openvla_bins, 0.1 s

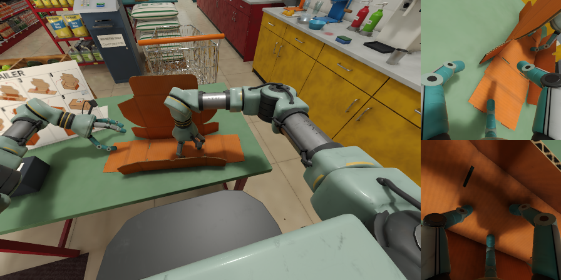R -95 35 660, 0 64 77, -99 10 -9, 74, tips 0 -45 146, 40 22 146, -38 21 146. L -385 -23 652, 75 28 60, 66 -23 -71, 104, tips 0 60 147, 52 -30 147, -52 -30 147. Base. Camera 547, 0 -64 -77

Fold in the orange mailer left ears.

129 126 129 128 126 125 135 128 128 128 127 128 128 128 128 128 129 128 128 128 126 125 186 128 128 128 128 128 128 128 128 128 128 128 128
